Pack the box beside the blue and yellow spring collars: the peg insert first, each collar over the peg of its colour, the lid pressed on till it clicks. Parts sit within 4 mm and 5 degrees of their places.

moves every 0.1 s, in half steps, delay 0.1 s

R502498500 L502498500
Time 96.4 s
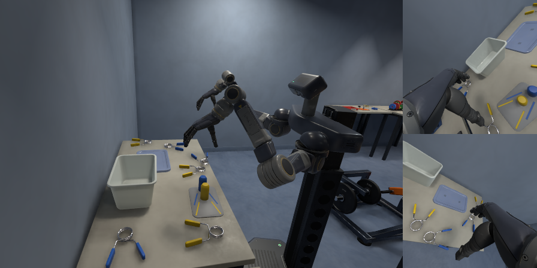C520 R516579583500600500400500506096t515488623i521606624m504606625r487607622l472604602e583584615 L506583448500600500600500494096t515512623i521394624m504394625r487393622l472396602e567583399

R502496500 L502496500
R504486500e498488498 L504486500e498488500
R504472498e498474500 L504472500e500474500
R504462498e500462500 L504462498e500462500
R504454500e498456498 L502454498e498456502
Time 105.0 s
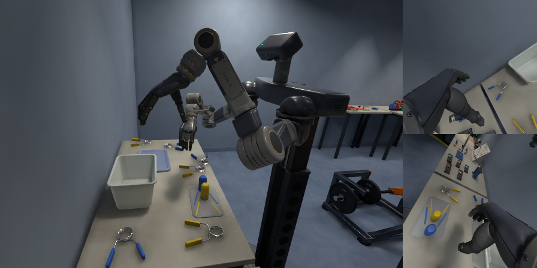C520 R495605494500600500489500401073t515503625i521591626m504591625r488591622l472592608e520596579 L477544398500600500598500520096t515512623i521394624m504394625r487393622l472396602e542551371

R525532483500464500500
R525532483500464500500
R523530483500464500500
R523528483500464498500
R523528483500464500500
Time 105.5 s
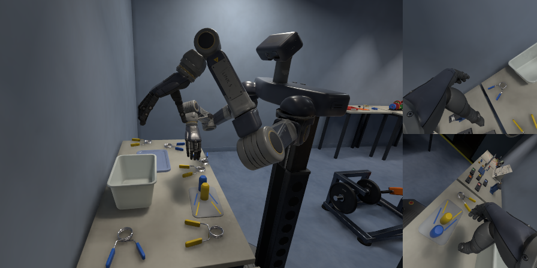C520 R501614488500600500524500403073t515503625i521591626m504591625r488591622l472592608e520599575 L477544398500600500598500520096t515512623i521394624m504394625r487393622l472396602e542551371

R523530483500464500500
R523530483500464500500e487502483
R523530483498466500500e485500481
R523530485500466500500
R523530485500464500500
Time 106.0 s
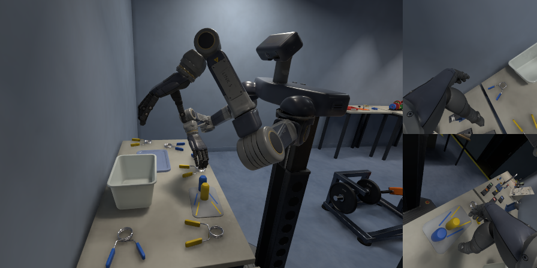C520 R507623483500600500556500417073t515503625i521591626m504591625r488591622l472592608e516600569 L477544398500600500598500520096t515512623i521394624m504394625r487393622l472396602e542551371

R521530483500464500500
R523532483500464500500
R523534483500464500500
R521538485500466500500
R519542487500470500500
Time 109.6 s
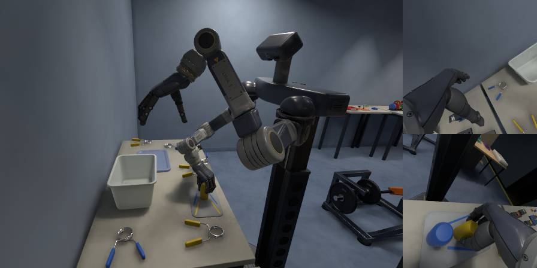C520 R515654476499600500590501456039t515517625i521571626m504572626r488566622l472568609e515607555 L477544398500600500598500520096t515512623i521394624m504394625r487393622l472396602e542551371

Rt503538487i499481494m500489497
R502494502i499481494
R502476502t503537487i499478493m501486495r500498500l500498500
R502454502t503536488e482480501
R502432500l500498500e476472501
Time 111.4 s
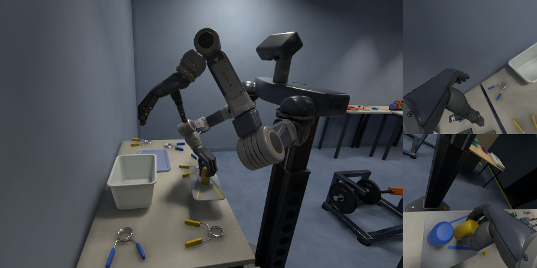C520 R515628476500600500590500456035t515521624i522570626m504571626r488563622l473565609e507597555 L477544398500600500598500520096t515512623i521394624m504394625r487393622l472396602e542551371

R488420501500516500500
R476428501500526500500e484470509
R468448501500532500500e491474516
R466470502500536500500e499486518
R466484502500538500500e505498520
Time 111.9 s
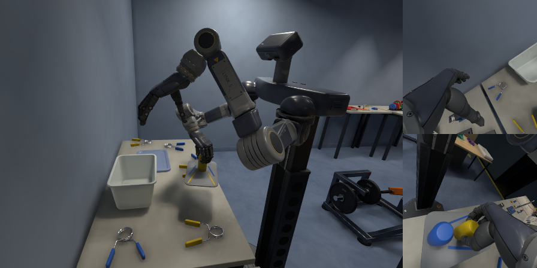C520 R508612475500600500576500435035t515521624i522570626m504571626r488563622l473565609e504591557 L477544398500600500598500520096t515512623i521394624m504394625r487393622l472396602e542551371

R464492502500538500500t504536487e507502520
R464496502500538500500e509502518
R466496502500536502500e509502516
R466498502500536502500e509502514
R466498502500536500500e507502514
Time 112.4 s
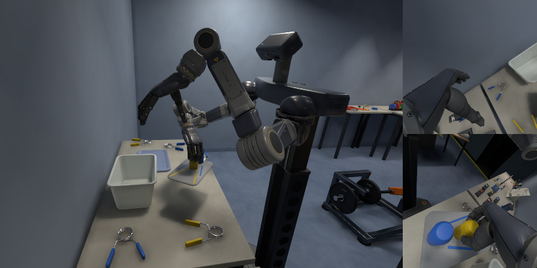C520 R499611476500600500551500414035t516521624i522570626m504571626r488563622l473565609e506591561 L477544398500600500598500520096t515512623i521394624m504394625r487393622l472396602e542551371

R466498500500538500500e507502512
R466498500500538502500e507502512
R466496502500536502500e504500510
R466496502500536500500e502500506
R466496500500536500500e502500506
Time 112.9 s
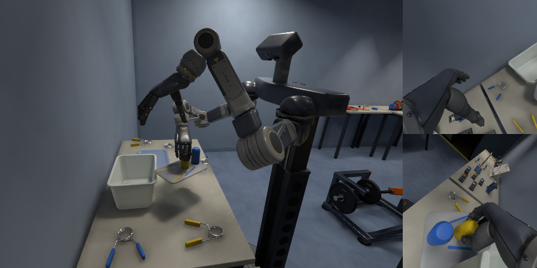C520 R488611475500600500517500401035t516521624i522570626m504571626r488563622l473565609e508592565 L477544398500600500598500520096t515512623i521394624m504394625r487393622l472396602e542551371

R466498500500536500500e502500506
R466498502500536502500e502498506
R466498502500538502500e500498504
R466498502500538500500e498498500
R466496502500536500500e496498498
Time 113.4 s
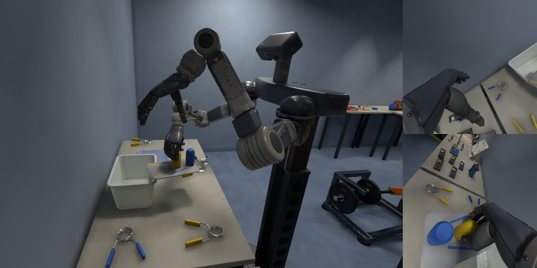C520 R478611475500600500481500402035t516521624i522570626m504571626r488563622l473565609e508592566 L477544398500600500598500520096t515512623i521394624m504394625r487393622l472396602e542551371

R466496500500536502500e496496496
R466496500500536502500e494496494
R466496500500536500500e492494492
R466496500500538500500e492496492
R466498502500538500500e491496488
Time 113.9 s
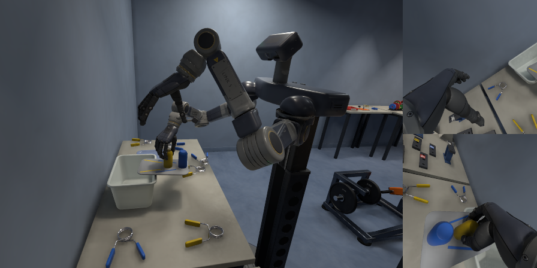C520 R468611475500600500448500415035t516521624i522570626m504571626r488563622l473565609e507591565 L477544398500600500598500520096t515512623i521394624m504394625r487393622l472396602e542551371

R468498501500536500500e489494486
R466496500500536502500e487492483
R466496502500538502500e487492481
R466496502500538500500e487492479
R466498502500536500500e485490477
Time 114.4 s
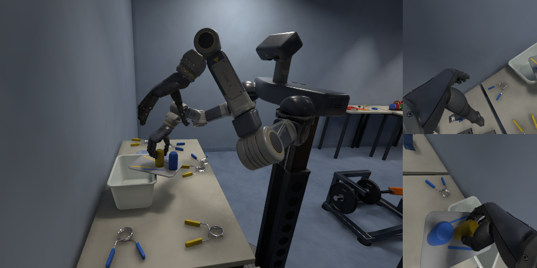C520 R458611475500600500421500439035t516521624i522570626m504571626r488563622l473565609e504589561 L477544398500600500598500520096t515512623i521394624m504394625r487393622l472396602e542551371

R466498500500536500500e485490475
R466496500500536500500e485490471
R466496502500538502500e485488471
R466496502500538502500e485486469
R468496499500536500500e484486465
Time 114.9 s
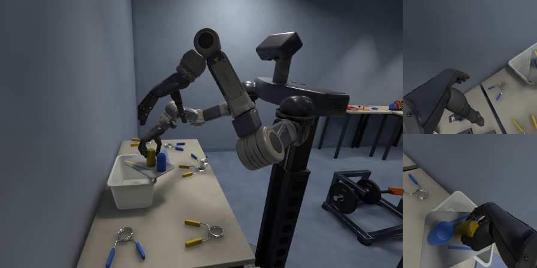C520 R446611475500600500403500474035t516521624i522570626m504571626r488563622l473565609e499586552 L477544398500600500598500520096t515512623i521394624m504394625r487393622l472396602e542551371

R468496499500536500500e486488463
R466498502500536500500e486484463
R466498502500536502500
R466496502500538502500
R466496502500538500500
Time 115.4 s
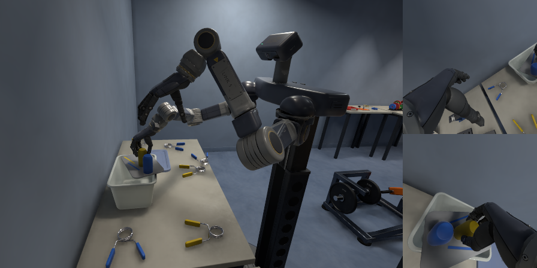C520 R437611475500600500400500506035t516521624i522570626m504571626r488563622l473565609e496582544 L477544398500600500598500520096t515512623i521394624m504394625r487393622l472396602e542551371

R468496501500536500500
R470496501500532502500
R476496501500526502500
R482496501500522500500
R490496502500512500500
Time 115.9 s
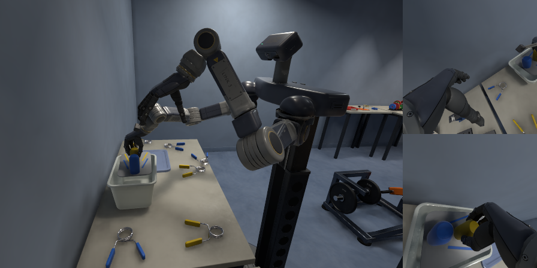C520 R428611475500600500407500538035t516521624i522570626m504571626r488563622l473565609e494577530 L477544398500600500598500520096t515512623i521394624m504394625r487393622l472396602e542551371

hold
hold
hold
hold
R502526502
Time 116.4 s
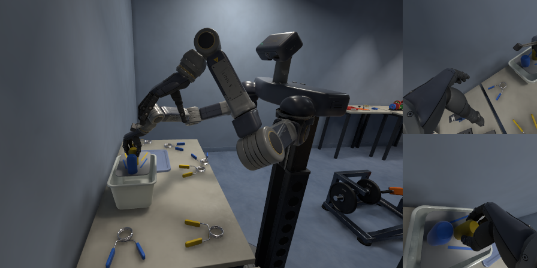C520 R427611475500600500408499539035t516521624i522570626m504571626r488563622l473565609e494577530 L477544398500600500598500520096t515512623i521394624m504394625r487393622l472396602e542551371

R502558502e508524504
R502576502498498500500e510530506
R502578504e512534501
R502576502500498502500e512532497
R504572502
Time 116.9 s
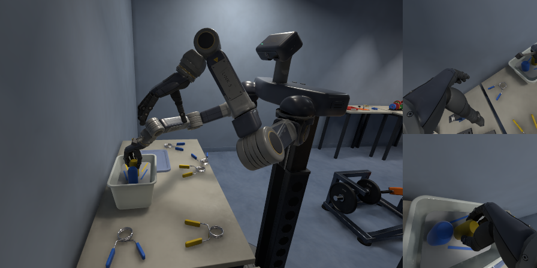C520 R427631475499600500407499538035t516521624i522570626m504571626r488563622l473565609e497585531 L477544398500600500598500520096t515512623i521394624m504394625r487393622l472396602e542551371

R504564502
R502556502
R502550502
R502544502
R502536502
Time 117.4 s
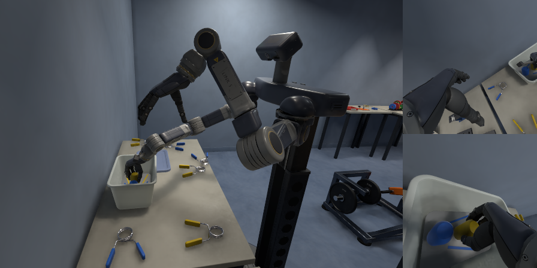C520 R427647475499600500407499537035t516521624i522570626m504571626r488563622l473565609e500592529 L477544398500600500598500520096t515512623i521394624m504394625r487393622l472396602e542551371

R502530502
R502522502
R502514502
R504506502
R504500502t503535488i498477493m501485495
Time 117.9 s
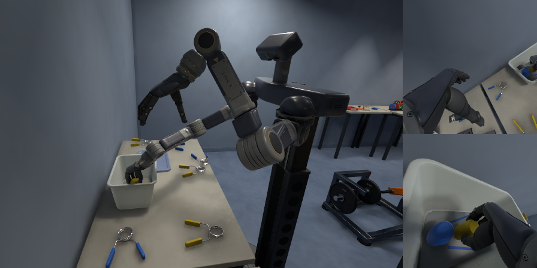C520 R427653475499600500407499537035t516521624i522570626m504571626r488563622l473565609e501594528 L477544398500600500598500520096t515512623i521394624m504394625r487393622l472396602e542551371

hold
hold
R502500502t501519496i499488497m500492498
Rt500501500i501500500m499500500
Rt500499500i501501500m500501500r500502500l500502500
Rt500498500i501503500m500503500r500503500l500503500
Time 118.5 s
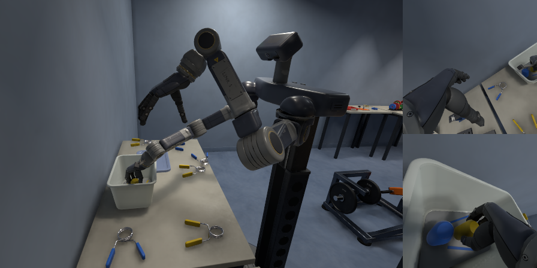C520 R427653475499600500407499537037t516519625i521571626m504572626r488563622l473565609e501594528 L477544398500600500598500520096t515512623i521394624m504394625r487393622l472396602e542551371

Rt500497500i500503500m501504500r500505500l500505500
Rt500493500i500507500m500508500r500511500l500512500
Rt500487499i499514499m500514499r500517500l499521500
Rt499483499i499519499m500518499r500523500l499524497
Rt499487500m500513500r500519500l500516497
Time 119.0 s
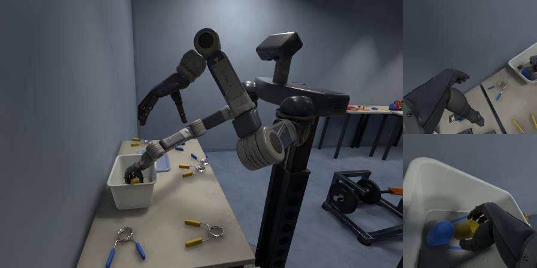C520 R427654475499600500407499537060t516509624i521583626m504584626r488579622l472584610e501594528 L477544398500600500598500520096t515512623i521394624m504394625r487393622l472396602e542551371

Rt499493500i500507500m500506500
hold
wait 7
R502496502
hold
R502480502
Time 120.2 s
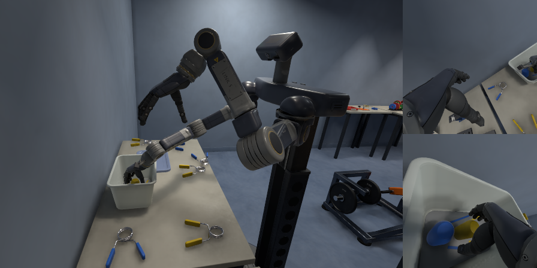C520 R427653475499600500407499537079t515499624i521594625m504594625r488594622l472595607e501594528 L477544398500600500598500520096t515512623i521394624m504394625r487393622l472396602e542551371

R502450502e488478507
R502420504e482468511
R502402504e480464509
R502394502e480460505
R502392502e482458501
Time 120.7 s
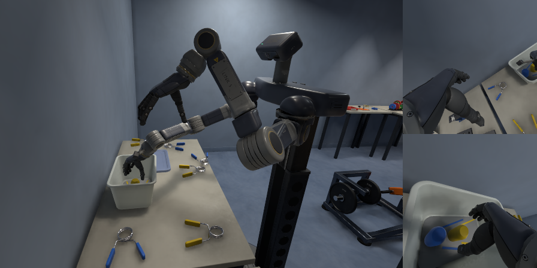C520 R427638475499600500407499537079t515499624i521594625m504594625r488594622l472595607e498588531 L477544398500600500598500520096t515512623i521394624m504394625r487393622l472396602e542551371

R506394504e484456503
R510394508500496498500e484454507
R521416519500484500500e489470531
R538452532500472500500e503502560
R548486542500466500500e513524573
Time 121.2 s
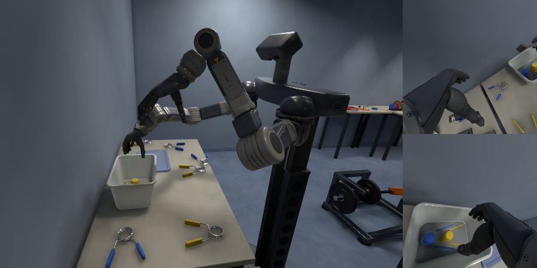C520 R430609477498600500404498529079t515499624i521594625m504594625r488594622l472595607e494579539 L477544398500600500598500520096t515512623i521394624m504394625r487393622l472396602e542551371

R550506544500464498500
R550520544500462498500
R550524542500462500500
R550526542500464500500
R550528542500464498500e547532568
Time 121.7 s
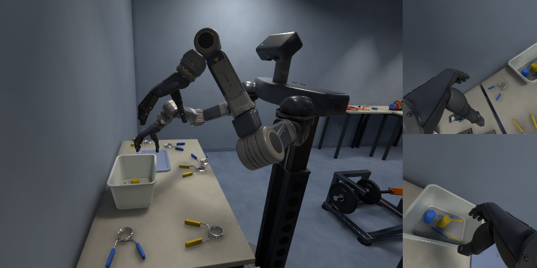C520 R443611488498600500400498498079t515499624i521594625m504594625r488594622l472595607e501587556 L477544398500600500598500520096t515512623i521394624m504394625r487393622l472396602e542551371

R550528542500462498500
R550528542500462498500
R550528542500464498500
R550526542500464500500
R550528540500462500500e562520547
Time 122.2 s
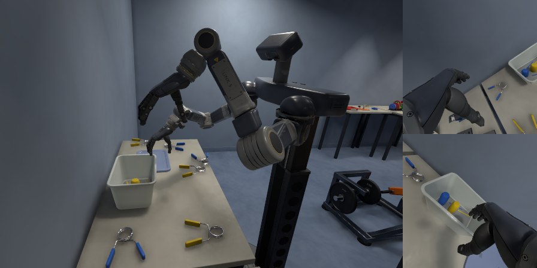C520 R456619499499600500407499463079t515499624i521594625m504594625r488594622l472595607e517597574 L477544398500600500598500520096t515512623i521394624m504394625r487393622l472396602e542551371

R550528540500462500500e564514545
R548526540500464500500
R550526540500464500500
R550528542500462498500
R550528542500462498500
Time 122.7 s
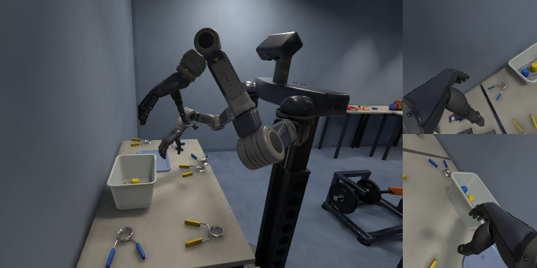C520 R470627510499600499426499433079t515499624i521594625m504594625r488594622l472595607e536602585 L477544399500600500598500520096t515512623i521394624m504394625r487393622l472396602e542551371

R548526542500464500500
R550526542502464500500
R550528542502462500500e547494518
R550528540500462500500
R548528540500462500500
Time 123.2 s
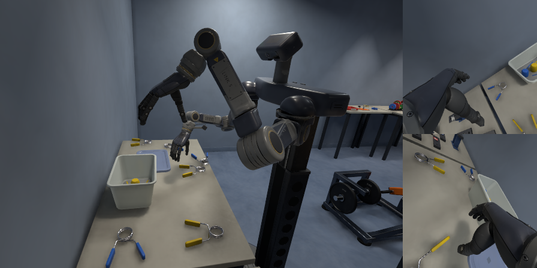C520 R483635522499600499454499411079t515499624i521594625m504594625r488594622l472595607e553603591 L477544399500600500598500520096t515512623i521394624m504394625r487393622l472396602e542551371

R548528542502462500500
R550526542502462500500
R550528540500464500500
R550530540500464500500
R550530540502462500500
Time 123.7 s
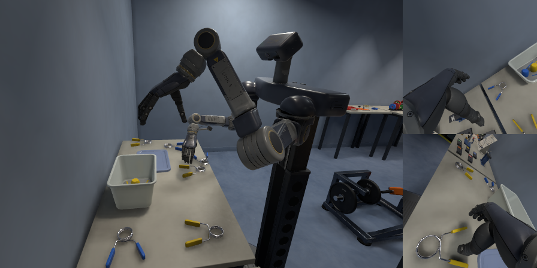C520 R498644534499600499492499400079t515499624i521594625m504594625r488594622l472595607e567602593 L477544399500600500598500520096t515512623i521394624m504394625r487393622l472396602e542551371

R548532540502464500500e517484511
R546538538500466498500
R538542532500470498500
R527542523500478500500
R519532513500488500500
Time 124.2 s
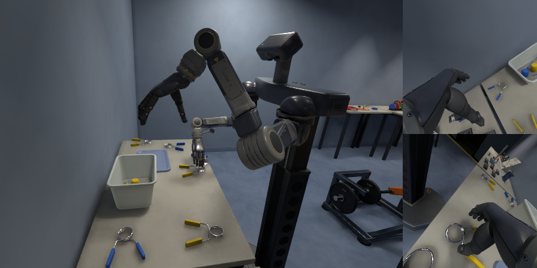C520 R509653544500600499522499402079t515499624i521594625m504594625r488594622l472595607e571600595 L477544399500600500598500520096t515512623i521394624m504394625r487393622l472396602e542551371

R508514506
hold
hold
R502500500
R502510500502500502500t500506500i500495500m500495500r500496500l500496502
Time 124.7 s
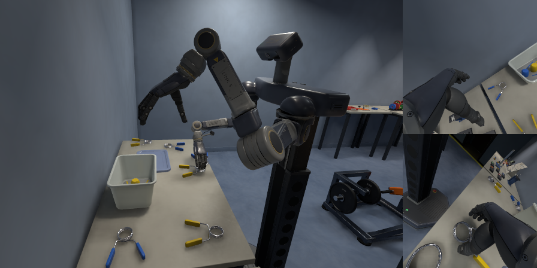C520 R511658545500600499527499404079t515499624i521594625m504594625r488594622l472595607e572600594 L477544399500600500598500520096t515512623i521394624m504394625r487393622l472396602e542551371

R502530498
R502540498t500506500i500495500m500495500r500496500l500496501
R502536498t500506500i500495500m500495500r500496500l500494501
R502524500t500506500i500495500m500495500r500496500l500493501
R502510500t500505500i500495500m500495500r500496500l500494500
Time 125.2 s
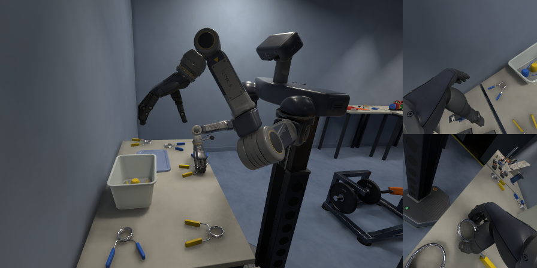C520 R511666545500600500527500404064t515507624i521586625m505587625r488588622l472588609e572603592 L477544399500600500598500520096t515512623i521394624m504394625r487393622l472396602e542551371

Rt500505500i500495500m499495500r500495500l500495500
Rt500504500i500495500m499495500r500495500l500496500
Rt500504500i500495500m500495500r500495500l500495500
Rt500499500i500495500m500499500r500495500l500495500
Rt500507500i500497500m500498500r500494500l500497500
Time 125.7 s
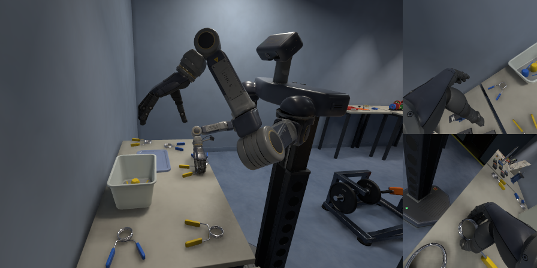C520 R511667545499600500527500404053t515511624i521579625m504580626r488580622l472578609e572603592 L477544399500600500598500520096t515512623i521394624m504394625r487393622l472396602e542551371

Rt501522497i500491499m500495499
Rt503536492i499485498m500491498
Rt503537490i499482496m501489497
Rt503537490i499478496m501486497r500498500l500499500
Ri500477495m501485496r500496500l500498500
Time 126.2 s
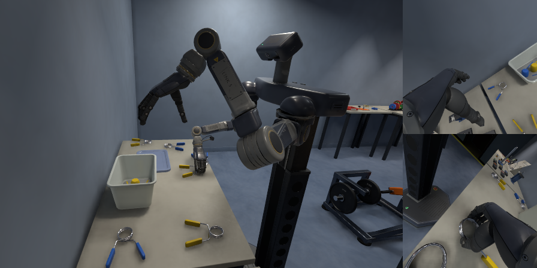C520 R511667545499600500527500404049t516516624i521580625m504581626r488576622l472577609e572603592 L477544399500600500598500520096t515512623i521394624m504394625r487393622l472396602e542551371

Rt502536489
Rr500495499
hold
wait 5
R502488500
R502466500
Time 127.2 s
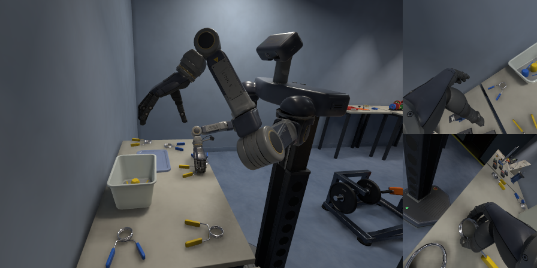C520 R511666545499600500527501404049t516516624i522579625m504581625r487573622l472575609e572603592 L477544399500600500598500520096t515512623i521394624m504394625r487393622l472396602e542551371

R502442500
R502424500500500500500e493472520
R502418500
R502424500
R502446498
